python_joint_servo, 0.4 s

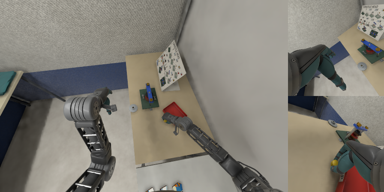R joints -14 38 -23 106 35 -40 -11, 382 -218 15, 1 0 -100, 81 59 0, 11, tips 16 26 125, 16 60 126, 7 45 63, -10 43 55. L joints 17 -7 -16 134 -13 -116 7, 451 140 380, 0 0 -100, -100 0 0, 96, tips 15 12 123, 21 -106 124, 4 -106 125, -13 -107 122. Torso joints 555. Base. Head -9 63. Camera 223 -9 849, 45 -7 -89, -15 -99 0
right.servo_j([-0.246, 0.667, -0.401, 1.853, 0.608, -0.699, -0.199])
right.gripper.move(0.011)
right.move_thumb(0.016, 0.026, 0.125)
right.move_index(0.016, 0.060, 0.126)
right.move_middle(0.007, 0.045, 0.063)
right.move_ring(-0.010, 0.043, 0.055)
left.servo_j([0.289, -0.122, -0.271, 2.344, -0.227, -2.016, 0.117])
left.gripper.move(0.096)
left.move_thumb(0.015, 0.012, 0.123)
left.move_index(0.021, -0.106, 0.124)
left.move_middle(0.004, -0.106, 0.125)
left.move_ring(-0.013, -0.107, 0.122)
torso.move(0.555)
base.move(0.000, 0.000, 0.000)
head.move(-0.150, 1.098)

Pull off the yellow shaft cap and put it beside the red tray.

right.gripper.move(0.013)
right.move_thumb(0.016, 0.023, 0.125)
right.move_index(0.016, 0.063, 0.126)
right.move_ring(-0.010, 0.042, 0.056)
head.move(-0.150, 1.097)
